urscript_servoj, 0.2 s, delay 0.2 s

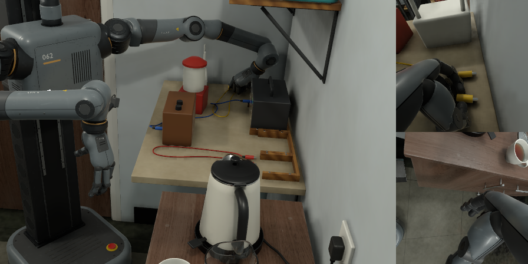R joints 72 63 -61 93 -97 97 -144, 503 -169 105, -55 -18 -82, 83 4 -56, 96, tips 17 -13 122, 29 106 124, 6 107 124, -18 107 121. L joints 55 88 -121 27 -43 96 8, 239 759 1, -26 37 -89, 50 84 21, 5, tips 17 -31 107, 25 -61 109, 6 -44 75, -13 -40 66. Torso joints 578. Base. Camera 1423 -713 798, -61 63 -48, 70 72 5
servoj([1.2580, 1.0993, -1.0696, 1.6210, -1.6914, 1.6850, -2.5135]) # right
rq_move(0) # right
set_thumb([0.017, -0.013, 0.122]) # right
set_index([0.029, 0.106, 0.124]) # right
set_middle([0.006, 0.107, 0.124]) # right
set_ring([-0.018, 0.107, 0.121]) # right
servoj([0.9526, 1.5353, -2.1116, 0.4731, -0.7587, 1.6726, 0.1443]) # left
rq_move(242) # left
set_thumb([0.017, -0.031, 0.107]) # left
set_index([0.025, -0.061, 0.109]) # left
set_middle([0.006, -0.044, 0.075]) # left
set_ring([-0.013, -0.040, 0.066]) # left
set_torso([0.578])
set_base([0.000, 0.000, 0.0000])

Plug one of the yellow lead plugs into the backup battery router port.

set_ring([-0.018, 0.107, 0.122]) # right
servoj([0.9687, 1.5576, -2.1094, 0.5166, -0.7761, 1.6579, 0.1624]) # left
rq_move(254) # left
set_thumb([0.017, -0.032, 0.107]) # left
set_index([0.024, -0.056, 0.109]) # left
set_middle([0.006, -0.044, 0.074]) # left
set_base([0.000, 0.000, 0.0001])
